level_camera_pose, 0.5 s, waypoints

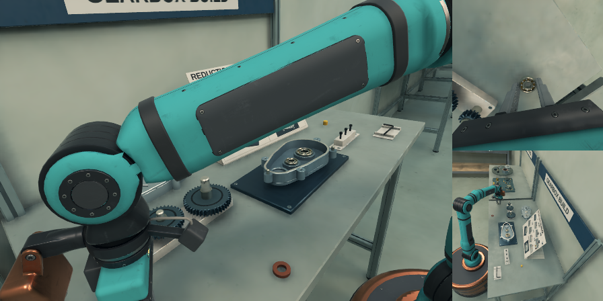R -137 343 231, 0 100 0, 23 0 -97, 34. Camera 382, -4 42 91, 100 8 0
R466586308500600500523500403034

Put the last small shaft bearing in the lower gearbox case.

R495573351500600500492500400024
